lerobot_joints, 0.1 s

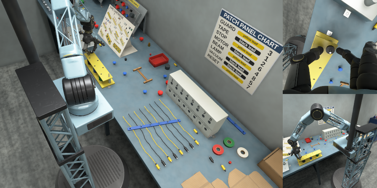R joints -74 55 -18 89 24 40 25, 406 657 102, 0 1 -100, 94 34 0, 40, tips 0 -33 175, 30 113 167, 0 31 178, -30 119 161. Torso joints 673. Base. Camera -128 -698 1228, 41 51 -76, 82 -57 6
{"j1.pos": -74.0, "j2.pos": 54.7, "j3.pos": -17.8, "j4.pos": 89.1, "j5.pos": 23.5, "j6.pos": 39.8, "j7.pos": 25.0, "grip.pos": 26, "thumb_x.pos": 0.0, "thumb_y.pos": -32.8, "thumb_z.pos": 175.5, "index_x.pos": 30.3, "index_y.pos": 113.1, "index_z.pos": 166.6, "middle_x.pos": 0.0, "middle_y.pos": 30.8, "middle_z.pos": 177.6, "ring_x.pos": -30.3, "ring_y.pos": 119.5, "ring_z.pos": 161.3, "t1.pos": 672.6, "forward.pos": 0.0, "left.pos": 0.0, "turn_left.pos": 0.0}

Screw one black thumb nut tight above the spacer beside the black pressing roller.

{"j1.pos": -74.2, "j2.pos": 54.1, "j3.pos": -17.9, "j4.pos": 89.4, "j5.pos": 23.4, "j6.pos": 40.0, "j7.pos": 25.1, "grip.pos": 26, "thumb_x.pos": 0.0, "thumb_y.pos": -32.8, "thumb_z.pos": 175.7, "index_x.pos": 30.3, "index_y.pos": 124.1, "index_z.pos": 157.6, "middle_x.pos": 0.0, "middle_y.pos": 30.6, "middle_z.pos": 177.5, "ring_x.pos": -30.3, "ring_y.pos": 124.0, "ring_z.pos": 157.2, "t1.pos": 672.6, "forward.pos": 0.0, "left.pos": 0.0, "turn_left.pos": 0.0}
